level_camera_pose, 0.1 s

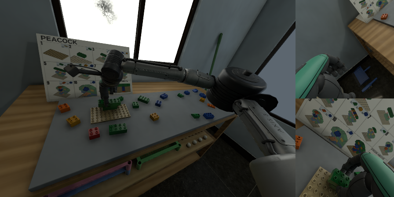R -142 277 371, 0 100 0, -44 0 90, 26, tips 15 25 124, 24 66 125, 7 66 125, -10 43 56, -22 42 51. L -478 125 -81, 0 100 -1, 37 -1 -93, 53, tips 15 -13 125, 21 -81 125, 4 -81 126, -12 -82 122, -27 -84 109. Base. Head -28 12. Camera 342, 10 52 85, 98 -18 0
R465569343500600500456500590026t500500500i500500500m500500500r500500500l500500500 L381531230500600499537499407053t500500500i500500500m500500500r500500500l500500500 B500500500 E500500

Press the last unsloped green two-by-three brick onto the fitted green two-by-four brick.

R465572343501600499456501590011t502524493i499488497m499489496l501500500 Li500500501
